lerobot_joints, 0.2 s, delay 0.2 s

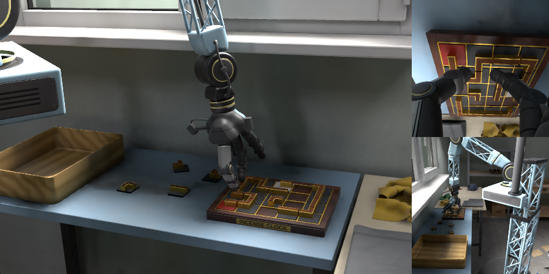R joints -21 56 -12 117 21 3 -44, 626 59 79, 12 -13 -98, 79 61 1, 28, tips 0 -26 176, 30 124 158, 0 25 178, -30 124 157. Torso joints 692. Camera -61 -992 624, 47 82 -33, 86 -51 -3
{"j1.pos": -20.6, "j2.pos": 56.1, "j3.pos": -12.1, "j4.pos": 116.8, "j5.pos": 20.8, "j6.pos": 3.2, "j7.pos": -44.2, "grip.pos": 19, "thumb_x.pos": 0.0, "thumb_y.pos": -26.4, "thumb_z.pos": 175.8, "index_x.pos": 30.3, "index_y.pos": 123.8, "index_z.pos": 157.7, "middle_x.pos": 0.0, "middle_y.pos": 25.4, "middle_z.pos": 177.9, "ring_x.pos": -30.3, "ring_y.pos": 123.6, "ring_z.pos": 157.5, "t1.pos": 691.9}

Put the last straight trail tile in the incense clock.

{"j1.pos": -34.5, "j2.pos": 56.7, "j3.pos": -14.4, "j4.pos": 119.1, "j5.pos": 26.0, "j6.pos": 4.7, "j7.pos": -35.7, "grip.pos": 13, "thumb_x.pos": 0.0, "thumb_y.pos": -23.6, "thumb_z.pos": 175.8, "index_x.pos": 30.3, "index_y.pos": 124.3, "index_z.pos": 156.3, "middle_x.pos": 0.0, "middle_y.pos": 21.2, "middle_z.pos": 177.9, "ring_x.pos": -30.3, "ring_y.pos": 125.2, "ring_z.pos": 156.9, "t1.pos": 691.8}
